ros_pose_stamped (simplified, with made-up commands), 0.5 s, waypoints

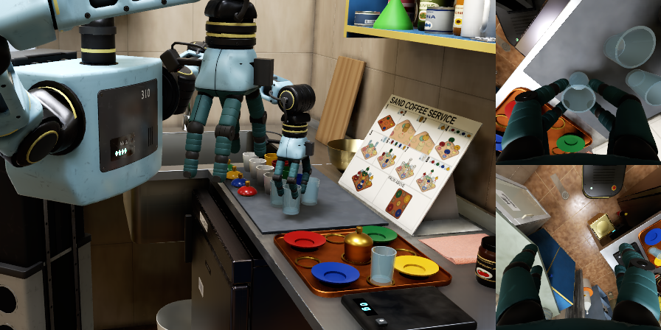R 423 -265 334, 0 0 -100, 0 100 0, 112, tips 19 -66 131, 19 66 131, -19 66 131, -19 -66 131. L 305 411 80, 0 0 -100, 12 99 0, 27, tips 19 22 130, 19 -21 131, -19 -21 131, -19 22 131. Base. Camera 709 -939 526, -35 90 -27, 93 37 3
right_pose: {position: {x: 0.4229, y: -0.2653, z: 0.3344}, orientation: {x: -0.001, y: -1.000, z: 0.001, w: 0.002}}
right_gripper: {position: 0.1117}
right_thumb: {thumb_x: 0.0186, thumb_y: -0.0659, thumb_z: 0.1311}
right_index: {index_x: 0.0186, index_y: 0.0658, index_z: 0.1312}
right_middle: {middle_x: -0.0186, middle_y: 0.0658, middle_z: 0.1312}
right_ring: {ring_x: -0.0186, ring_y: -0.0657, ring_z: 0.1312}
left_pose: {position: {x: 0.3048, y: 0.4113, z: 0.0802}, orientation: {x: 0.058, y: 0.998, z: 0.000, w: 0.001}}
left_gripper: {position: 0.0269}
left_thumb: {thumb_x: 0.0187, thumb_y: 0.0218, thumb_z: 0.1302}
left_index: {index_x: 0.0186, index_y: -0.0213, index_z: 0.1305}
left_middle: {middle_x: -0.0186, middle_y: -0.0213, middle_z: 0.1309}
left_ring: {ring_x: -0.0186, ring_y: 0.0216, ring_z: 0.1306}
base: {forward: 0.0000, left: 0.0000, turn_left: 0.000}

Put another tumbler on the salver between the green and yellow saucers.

right_pose: {position: {x: 0.4231, y: -0.2655, z: 0.3343}, orientation: {x: -0.001, y: -1.000, z: 0.001, w: 0.002}}
right_thumb: {thumb_x: 0.0186, thumb_y: -0.0658, thumb_z: 0.1312}
right_index: {index_x: 0.0186, index_y: 0.0657, index_z: 0.1312}
right_middle: {middle_x: -0.0186, middle_y: 0.0657, middle_z: 0.1312}
left_pose: {position: {x: 0.3874, y: 0.3812, z: 0.1480}, orientation: {x: 0.058, y: 0.998, z: 0.000, w: 0.000}}
left_gripper: {position: 0.0120}
left_thumb: {thumb_x: 0.0185, thumb_y: 0.0144, thumb_z: 0.1279}
left_index: {index_x: 0.0186, index_y: -0.0092, index_z: 0.1274}
left_middle: {middle_x: -0.0186, middle_y: -0.0083, middle_z: 0.1269}
left_ring: {ring_x: -0.0186, ring_y: 0.0087, ring_z: 0.1265}
base: {forward: 0.0001, left: 0.0000, turn_left: 0.000}
